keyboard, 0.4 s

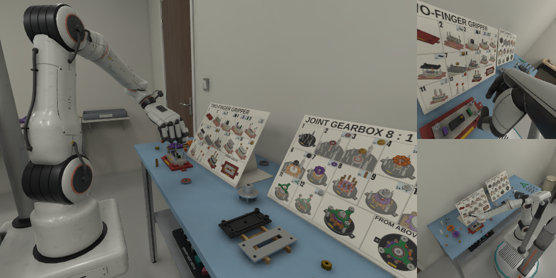R -148 277 932, 13 98 11, 83 -5 -56, 11, tips 24 43 156, 25 91 159, 9 62 107, -14 57 94, -30 56 84. Base. Camera 387, 0 26 96, 100 1 0

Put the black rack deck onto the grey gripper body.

> z123 thumb -2 -51 15 index 7 51 13 middle -1 84 64
